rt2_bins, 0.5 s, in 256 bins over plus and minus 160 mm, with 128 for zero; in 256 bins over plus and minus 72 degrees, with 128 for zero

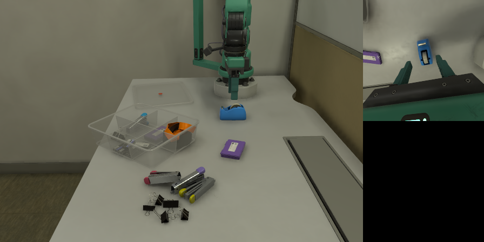R 207 148 90, 5 3 -100, -71 -70 -5, 62. Camera 998 750 456, -62 -66 -43, -72 69 -3

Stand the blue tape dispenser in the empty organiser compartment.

0 124 131 103 124 132 128 112
